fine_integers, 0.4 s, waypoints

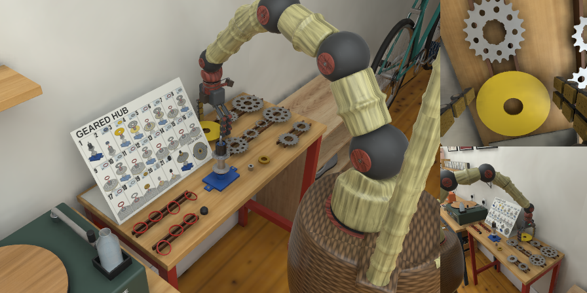R 620 -371 17, 0 0 -100, -90 44 0, 132. Base. Camera 55 821 919, 33 -73 -60, -91 -41 -1
62050,-37110,1658,16553,-26669,-22,13190,0,0,0

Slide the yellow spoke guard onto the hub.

62068,-37071,1056,16560,-26687,19,13191,30,-38,0
